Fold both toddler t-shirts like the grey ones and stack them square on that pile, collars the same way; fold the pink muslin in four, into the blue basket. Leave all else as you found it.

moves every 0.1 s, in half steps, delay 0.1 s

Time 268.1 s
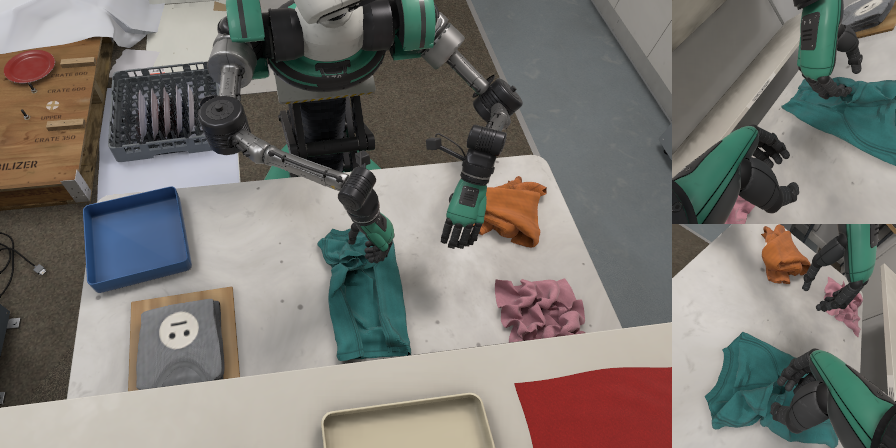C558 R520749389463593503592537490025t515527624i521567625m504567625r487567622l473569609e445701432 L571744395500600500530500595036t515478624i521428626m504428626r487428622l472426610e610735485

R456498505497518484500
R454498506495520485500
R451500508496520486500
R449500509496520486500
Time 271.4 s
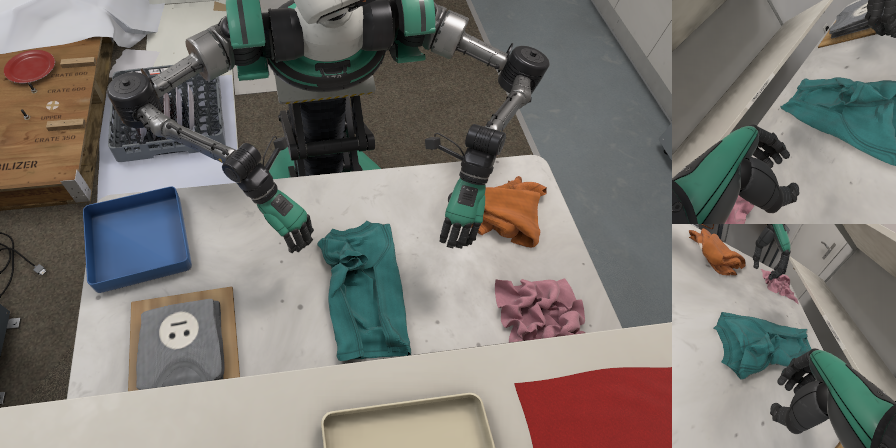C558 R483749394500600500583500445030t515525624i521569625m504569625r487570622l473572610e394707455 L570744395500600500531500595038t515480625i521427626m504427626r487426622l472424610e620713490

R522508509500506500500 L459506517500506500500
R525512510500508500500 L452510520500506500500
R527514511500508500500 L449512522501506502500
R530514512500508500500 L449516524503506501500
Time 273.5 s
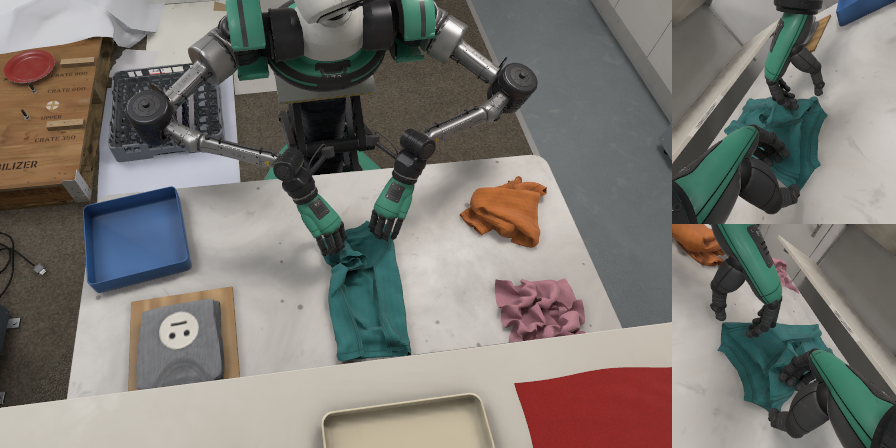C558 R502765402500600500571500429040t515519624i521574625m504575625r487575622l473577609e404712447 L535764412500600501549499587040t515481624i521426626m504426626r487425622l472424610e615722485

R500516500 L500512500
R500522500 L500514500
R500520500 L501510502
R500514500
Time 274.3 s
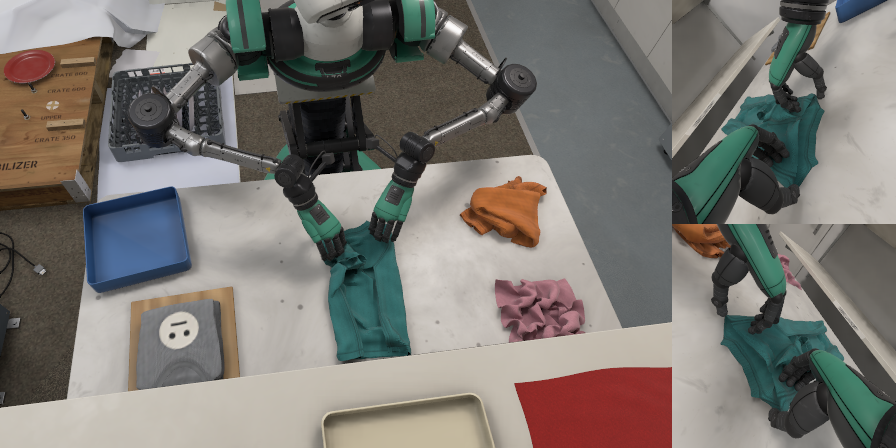C558 R502771402500600500571500429040t515519624i521574625m504574625r487575622l473577609e404714447 L536767412500600501549499587040t515481624i521426626m504426626r487425622l472424610e615723485

R498506501 L498504501
Ri501501500
L500504500
L500504500
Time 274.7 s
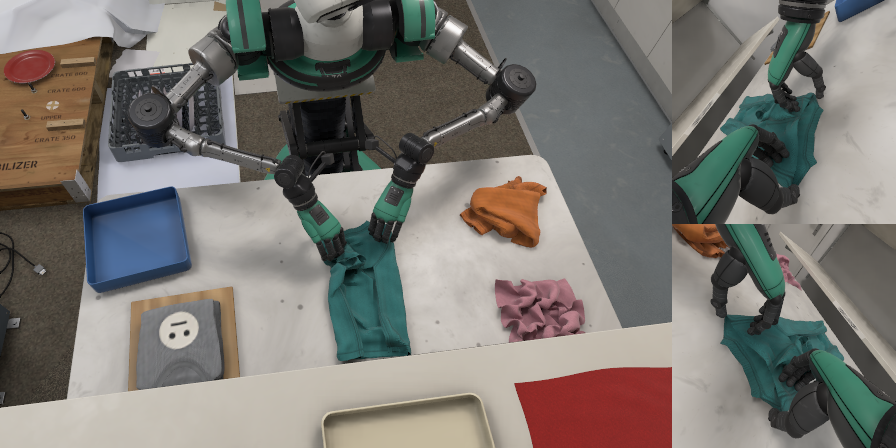C558 R502771402500600499571499430040t515519624i521574625m504574625r487575622l473577609e404715447 L535768412500600501549499587040t515481624i521426626m504426626r487425622l472424610e615723485

Ri500501500 L500504500
L500502500
hold
hold
Rt500502500i500499500m500498500r500498500l500498500 Lt500498500i500502500m500502500r500502500l500501500
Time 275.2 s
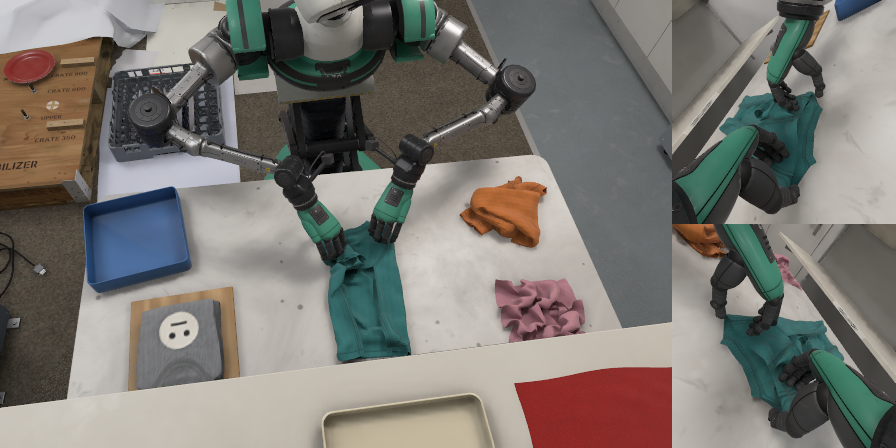C558 R502771402500600499571499430040t515519624i521574625m504574625r487575622l473577609e404715447 L535768412500600501549499587040t515481624i521426626m504426626r487425622l472424610e615724485

R500506500t500504500m500499500r500494500l500495500 L499502498t500495499i500503499m500502499r500507500l500506500
Rt500502500m500499500r500498500l500499500 Lt500498500i500502500m500502500r500502500l500501500
Rt500504499i500499500r500496500l500496500 L500502500
Rt501509499i500496500m500498500r500497500l500497500 L500502500t500500501i500501500m500502500r500500499l501500500
Rt500499500i500500501m500500501r500499500l500498500 L500504500t500496500i500502500r500505500l500505500
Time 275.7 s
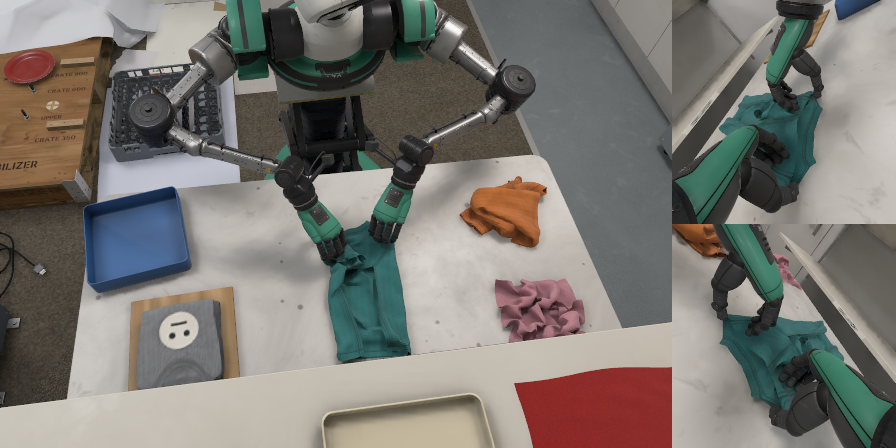C558 R502771402501600499571499430035t515523624i521573625m504573625r487571622l472573609e404715447 L535769412500600501549499587036t515478624i521428625m504428626r487428622l472425610e615724485

R500506500t500506499i500497500m500499500r500499500l500499500 L499504498t501488498i500506499m500504499l500506500
Rt501513497i500492499m500496500r500498500l500498500 Lt501484496i500509498m500505499r500505500l500505500
Rt501515496i500492498 L500502500t501490498i500507499r500504500l500504500
Rt501509498m500496500r500497500l500497500 L500504500t500498500i500503500r500504500l500504500
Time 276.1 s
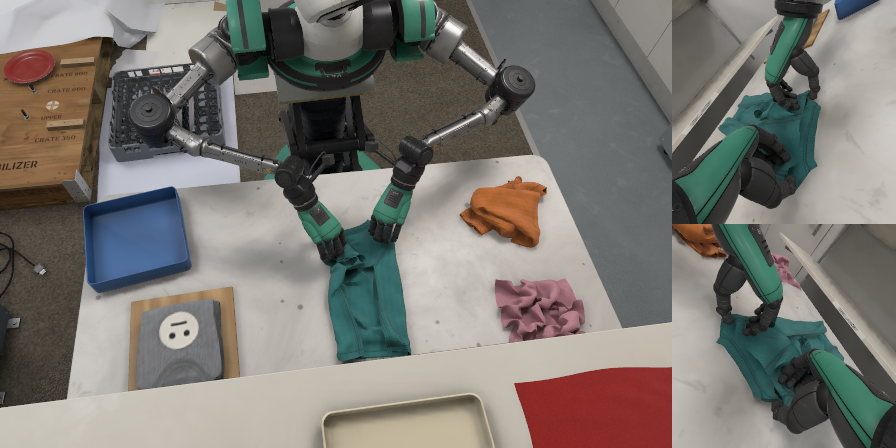C558 R502771401501600499571499429021t516533622i521568625m504570624r487568622l472570610e404715447 L535769412500600501549499587017t516466622i521435624m504432625r487434622l472432610e615724485

Rt500500501i500498500r500497500l500497500 Lt500504501
Rt499495503i500500501l500497500 Lt499504502i500499501r500503500l500503500
Rt499494502i500501501r500497500l500497500 L500504500t500504502m500501501
Rl500497500 Lt500503501
Rt500497501m500499501r500497500 Lr500502500l500502500
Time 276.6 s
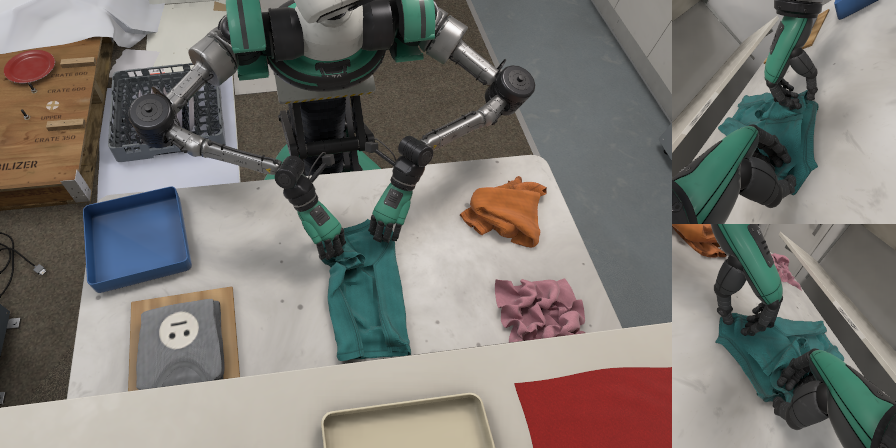C558 R502771401500600499571499429017t515534623i521565624m504567624r487565622l472566610e404715447 L535770412500600500549500587019t515469624i521436625m504434624r487438622l472436610e615724485

Rt500498501 Li500499500m500502500r500502500
Rt500498501 Lm500501500
Rt500498501i500501501m500500501r500502500l500501500 Lt500501500r500499500l500499500
Rt500496501i500502501m500501501r500505500l500504500 Lt500503501i500496501m500498501r500494500l500494500
Rt500495500i500503500m500502500r500507500l500506500 L500506500t500504501i500495501m500497501r500492500l501492500
Ri500503501 Lm500496501r500493500
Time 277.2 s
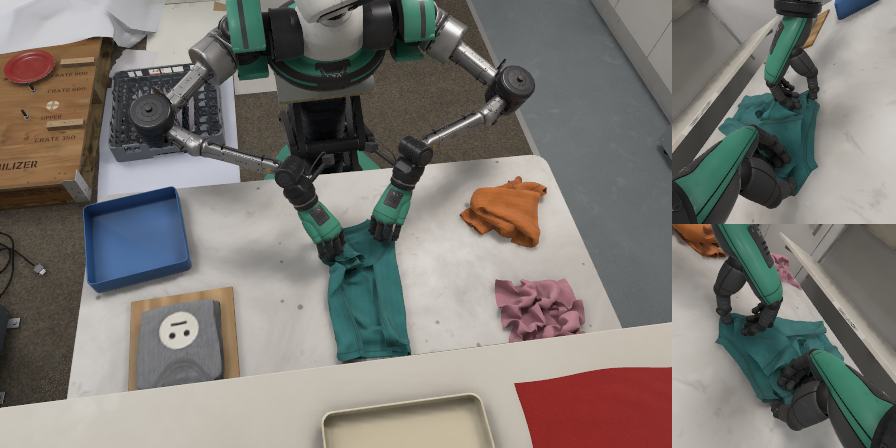C558 R502771401501600499571499429022t515529625i521565625m504567625r487564622l472565610e404715447 L535770412500600500549500587020t515471624i521436625m504435625r487438622l472436610e615724485

Ri500503501 Li500495501
R500506500i500503501m500502501 L502504499i500495501m500496501
Ri500504500 Li501495501l500499500
Rt500502500i500501500m500499501r500498500l500499500 Lt500498500i501497501m500499501r500502500l500501500
Rt500504499i500499500m500501500r500494499l500495500
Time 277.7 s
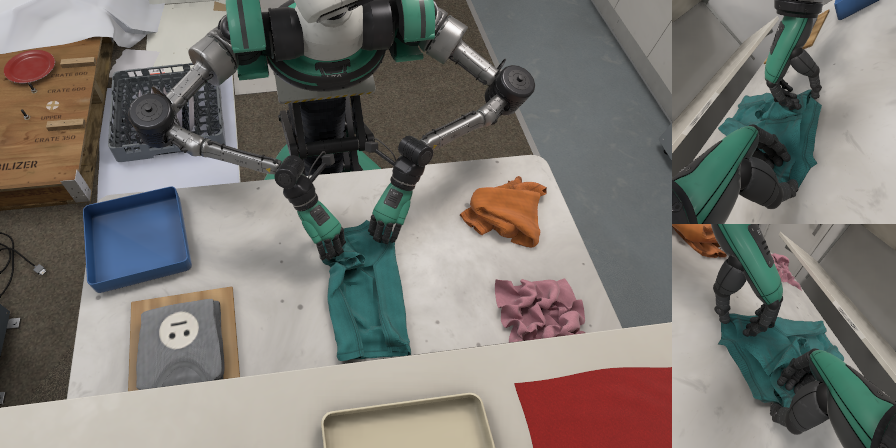C558 R502771402500600499571499429027t515526624i521567625m504568625r487569622l472570610e404715447 L535770412500600500549500587027t515474625i521433625m504432625r487431622l473430610e615724485

R502506499t501509498i500496500m500499500
Rt501514497i500493499m500498500 Lm499500500
Rt501515496i500492498m500497500 Lt500498499i500502500m500502500r500502500l500502500
Rt502517494i500490497m500496499r500498500l500498500 L499506498t500494499m500501500r500505500l500506500
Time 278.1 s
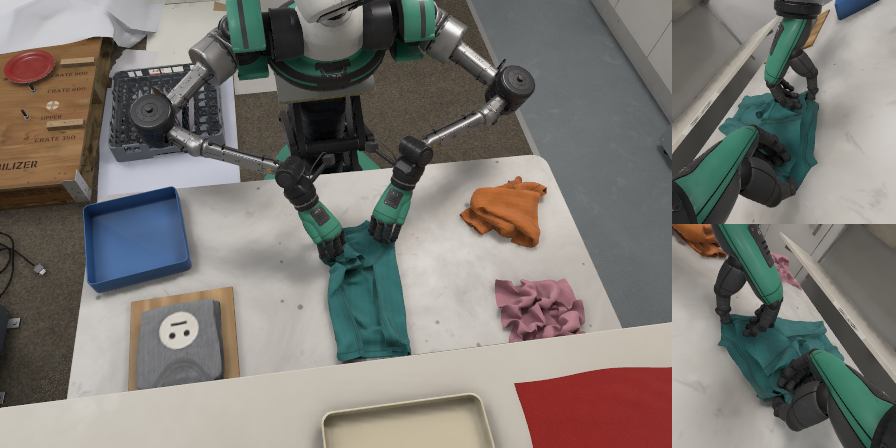C558 R503771401500600499571499429013t516536622i521562624m504566624r487563621l472565610e405715447 L535769412500600500549500587024t515472625i521433625m504433625r487433622l473431610e615724485

Rt501510496m500496499r500497500l500497500 Lt500490497i499505499m500502499
Rt500503499i500495499m500498500 Lt501487496i499506498m500503499
R500506500l501498500 Lt501488496i500506498m500503499r500502500
Rt500503499m500499500r500498500l501498500 Lt501487496i500507498m500504499
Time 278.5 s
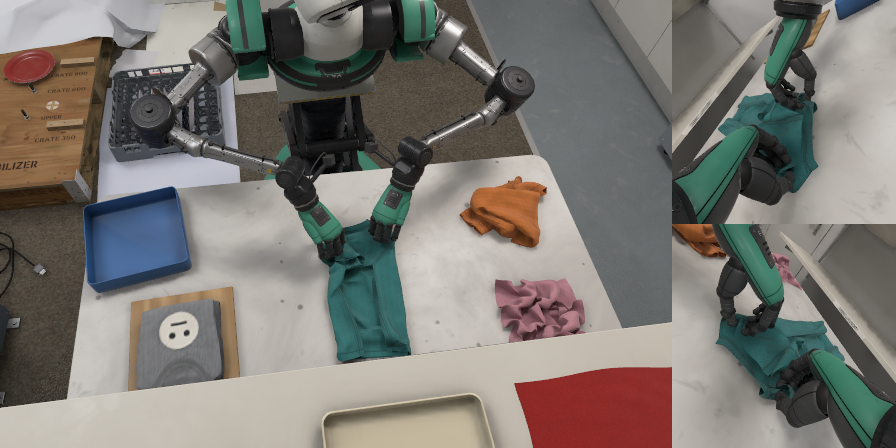C558 R503771401500600499571499429004t516542620i521559624m504562624r487560621l472563610e405715447 L535770412500600500549500587009t516461621i521438624m504436624r487438622l473437610e614724485

Rt501507498i499494499m500498500 L502502499500500500500t501487495i500508498m500504499
Rt501511497i499492498m500497500 L502504499t502484493i499510497m500505499r500501500l500501500
R500506500t501511496r500499500l500499500 Lt502486494m500505499r500502500l500502500
Ri500491497m500496499r500498500l500498500 L499504498t501487494l500503500
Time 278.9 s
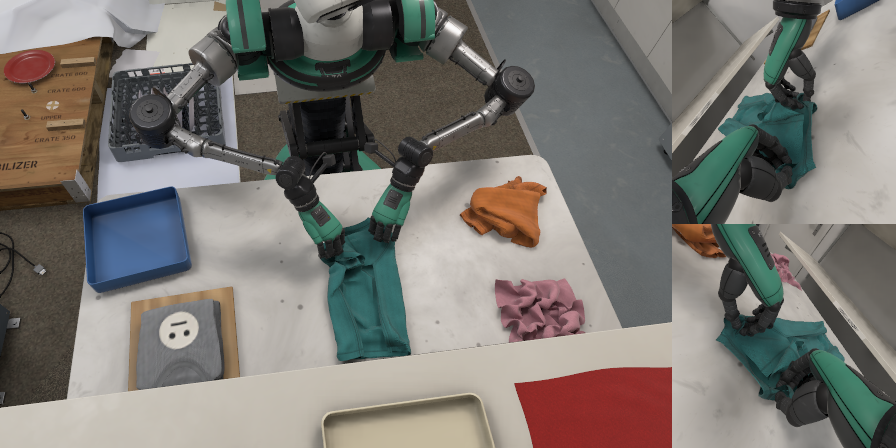C558 R503771401500600499571499430003t516543621i521559624m504562624r487559621l473561610e405715447 L535770411500600500549500587000t516455620i521441624m504439624r487439622l473437610e614724485

Rt501508497i500492497m500496499l500497500 L501506497t501490496i500509498r500503500
Rt501505498i500493498m500497499r500498500 L502506499t501492497i500508498m500503500l500502500
Rt501507498i500492498 Lt501491497
R499506498t501510496i499491497m500496499 Li500509497m500504499r500502500l500502500
Rt501515494i499489496m500495499 L502506499t501487495i500510497m500505499
Rt502521490i499486494m500493498r500499500 Lt502484493i500513496m501506498
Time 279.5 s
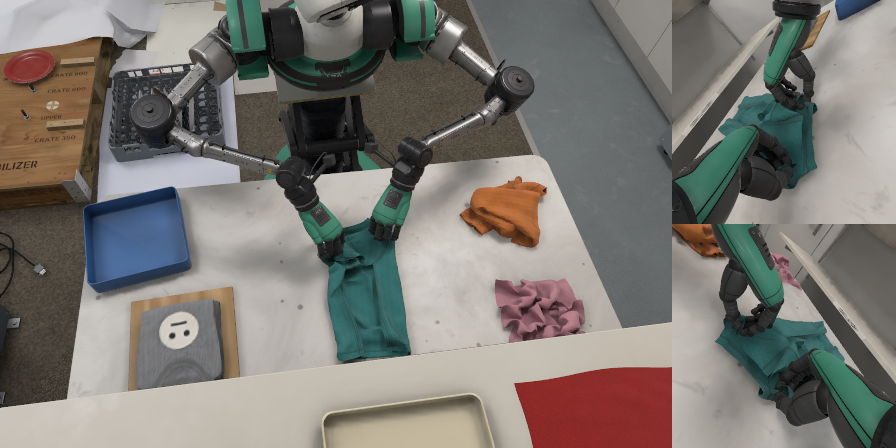C558 R503771401500600499571499430002t516542621i521558625m504560624r487556621l473558610e405715447 L535770411500600500549501587000t517455621i521441625m504441624r487443622l473442610e614725485

Ri499485494 L499506498t502481491i499514495m501506498r500501500l500501500
R499506498t503522489i499484494m501493497r500499500l500499500 L499506498t502479489i499515494m501507497r500502500
R501506497r500499500 Lt502478489i499516494l500501500
Rm501493497 Lm500507497
Rt503522489i500483493m500492497r500499500l500499500 Ll500501500
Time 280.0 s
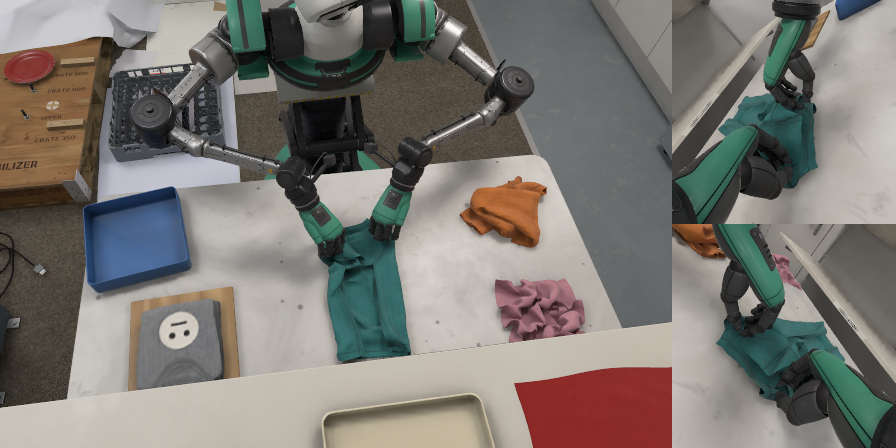C558 R503771401500600499571499430001t516543621i520558625m504560624r487555621l473557610e405715446 L535770411500600500549500587000t517455621i521441625m505441624r487445622l473442610e614725485

Li498517493m500508497l500501500
L500504500t502478488r500501500
Rt503523489r500499500 Ll500501500
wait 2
R496504502l500499500 L502502499
R495500504i500482493 L503498501
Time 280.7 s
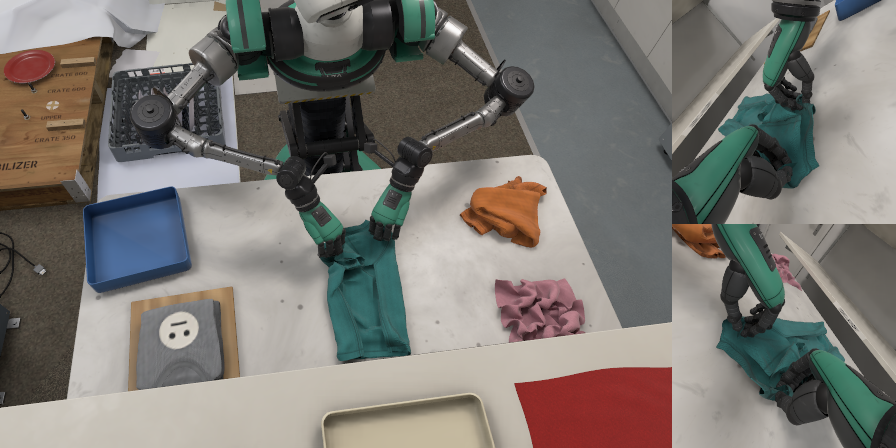C558 R503771401500600499571499430001t515543621i519558625m504559625r487554621l473556609e405715446 L534770411500600500549500587000t516455621i519440625m504442624r487446622l472444610e614725485

R494492512 L503494505
R495486518m501492497r500499500 L504488509
R495482522 L504482514500498500500i501518493
R494480525503502501500 L501482517
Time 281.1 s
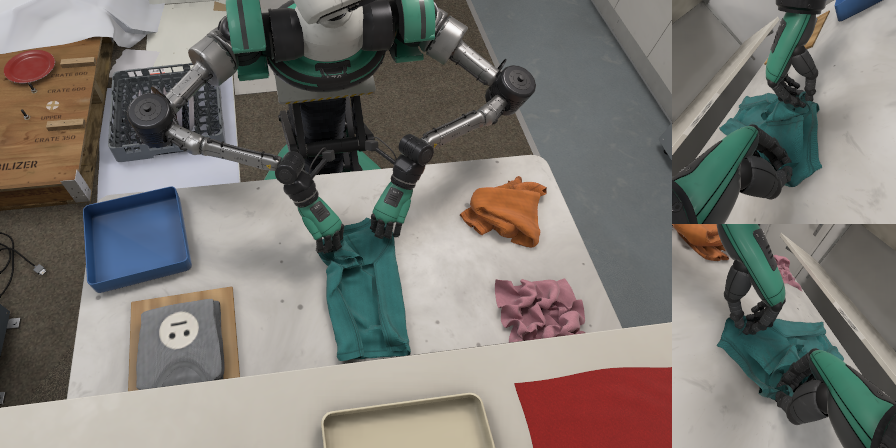C558 R502769404500600500571500430001t515543622i518559625m504559625r487554622l473555609e404714447 L535768412500600500549500587000t516455621i519440625m504442624r487446622l472444610e615724485

R495484527t504524489i501481493m500492497 L501486517
R496488529r500499500 L500488518t502477488
R497492530t504524488m500491496l500499500 L500488518502500499500
R497492530t504525487i501480492r500498500l500498500 L499490521
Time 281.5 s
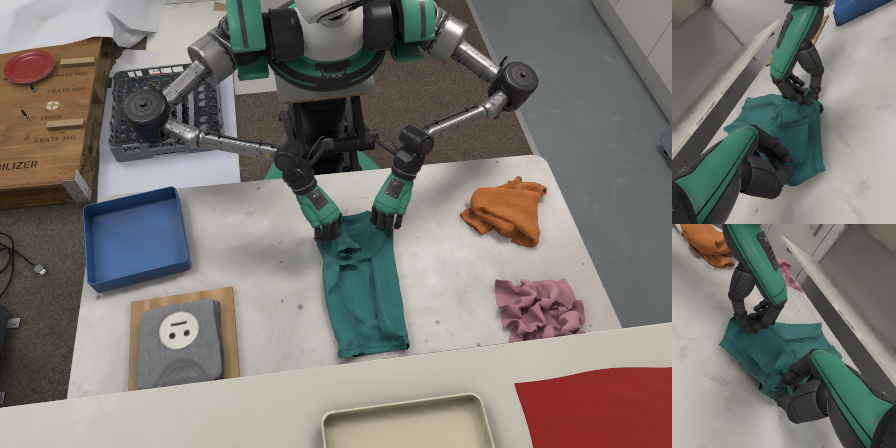C558 R501766410500600501570501429001t515543622i519559626m503559625r487553622l473555609e402713449 L535765416500600500548500588000t517455621i522441625m504442624r487446622l472444610e616723487

R497494530m501490496 L499492521
R498496528 L500494518m500508497l500501500
R499498521 L500496513
R500500513 L498498510r500501500
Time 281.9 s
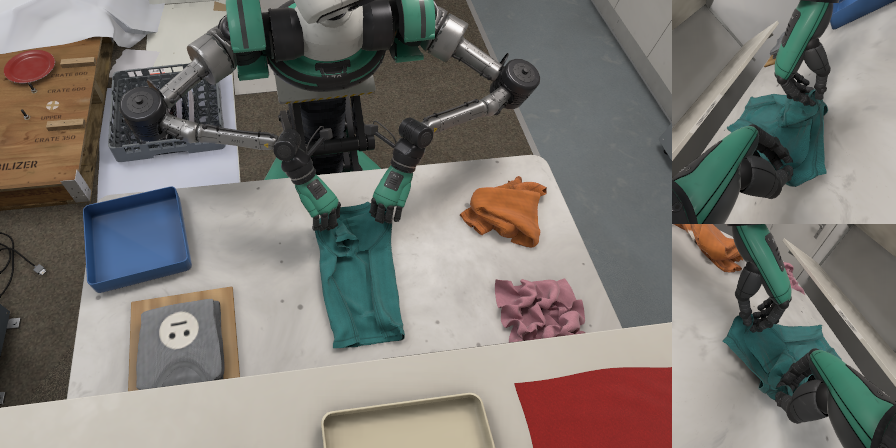C558 R500765416500600501570501429001t515543622i518559626m503559625r487552622l473553609e400713451 L535763420500600501548499588000t517455621i522440625m504443625r487446622l472445610e618722489

hold
hold
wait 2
L503500505t501481491i498516494m501505497r500498500l500498500
L504500509t499499498i499503498m500496499r500492500l499490501
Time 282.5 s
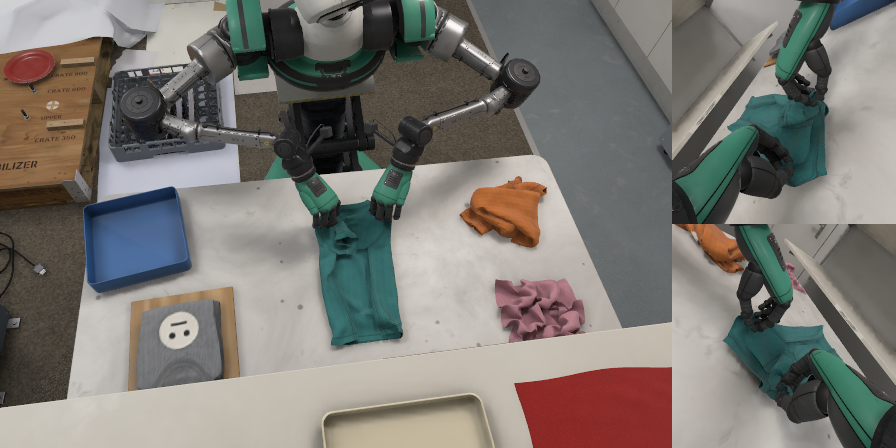C558 R500765417500600501570501429001t515543622i518559626m503559625r487552622l473553609e399713451 L535763421500600501548499588000t517455621i522440625m504443625r487447622l472445610e618722489

L503500507t498519503i499489500m500488500r500481500l498483500
Lt498527503i499484500m500487500r501483500l500482500
Lt498527503i500483501m500485501r501489499
Lt499514501i500492500m500491501r500493499l502492499
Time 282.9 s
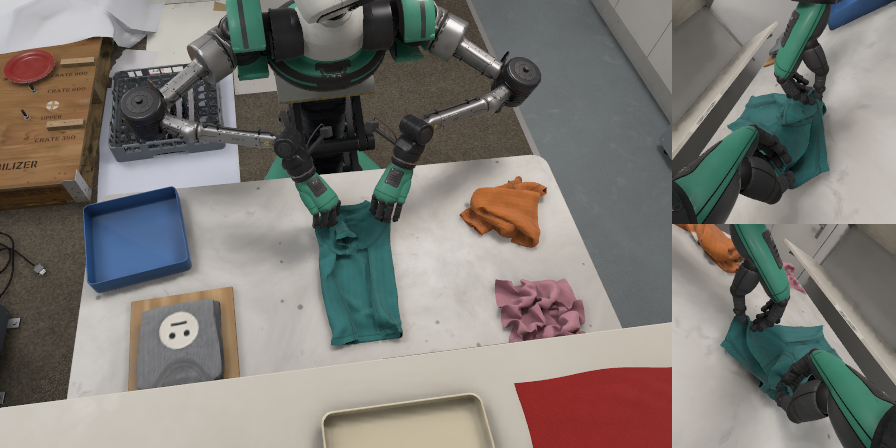C558 R500765417500600501570501429001t515543622i518559626m503559625r487552622l473553609e399713451 L536763422500600501548499588021t516468624i521432625m504433625r487431622l471430610e618722490

Lt500504500l501496499
Lm500499500
hold
hold
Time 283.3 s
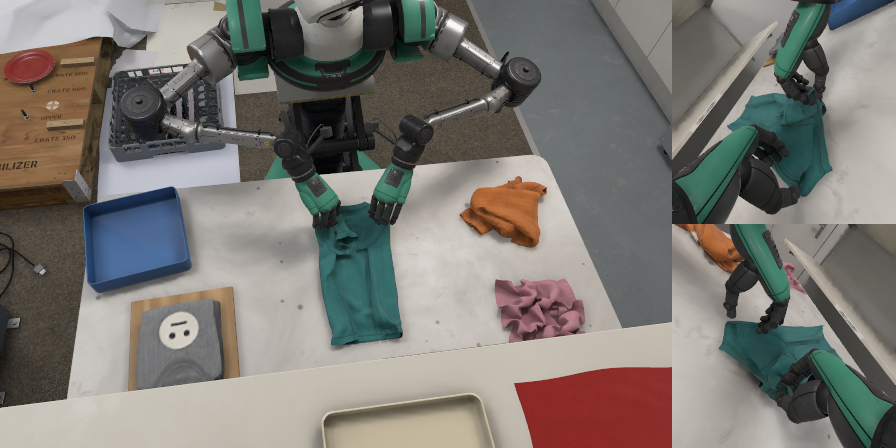C558 R500765417500600501570501429001t515543622i518559626m503559625r487552622l473553609e399713451 L536763422500600501548499588042t515482624i521424625m504424625r487425621l473422609e618722490

L500502504498504501500
L498506510498508501500
L499508512498510501500
L498508510500510500500
hold
